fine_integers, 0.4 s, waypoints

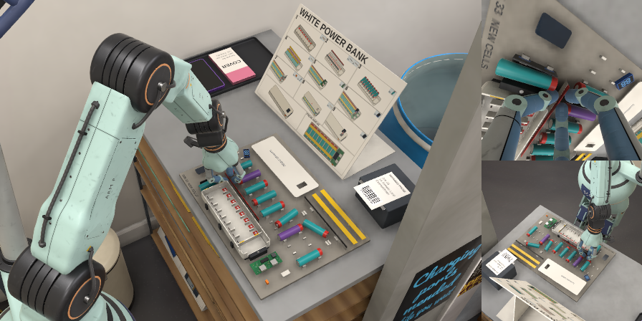R 428 245 29, 24 1 -97, 97 3 24, 11, tips 0 -14 146, 12 7 146, -12 7 146. Base. Camera 40 -531 1062, 32 59 -74, 88 -48 0
42775,24506,2894,20659,21233,2617,1121,0,-1402,14633,1161,685,14633,-1150,671,14644,0,0,0

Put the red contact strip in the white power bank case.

42751,24518,2916,20662,21235,2615,298,0,-1002,14633,760,485,14633,-779,484,14638,-13,-8,0
